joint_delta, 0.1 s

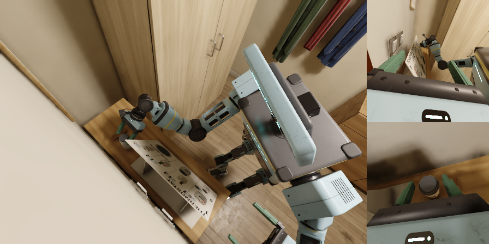R joints 75 -11 26 88 8 -96 137, 695 -250 112, 67 36 -65, 47 -88 0, 70. L joints 44 48 28 139 -68 67 -6, 362 235 337, 44 -89 -7, -90 -44 4, 110. Torso joints 420. Base. Camera 568 166 921, -19 -45 -87, -95 30 6

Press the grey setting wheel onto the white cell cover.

R509503501529499462506500 L499500500500500500500500
